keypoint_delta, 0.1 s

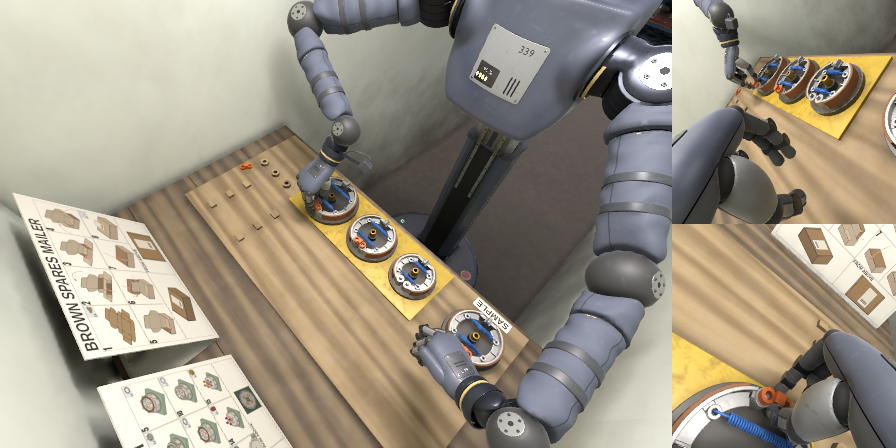R -32 728 551, -1 100 1, -78 0 -63, 3, tips 15 34 124, 16 58 126, 7 45 63, -10 43 56, -22 41 51. L 203 656 134, -17 97 17, 24 21 -95, 31, tips 15 -24 124, 24 -70 125, 7 -70 126, -10 -40 66, -22 -39 60. Base. Camera 800, 3 83 55, 100 -3 0

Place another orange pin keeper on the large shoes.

R500500500503500503496500497t500497500i500503500m500500500r500500500l500500500 L500500500499499504501501495t500500500i500501500m500500500r500500499l500500500 B500500500
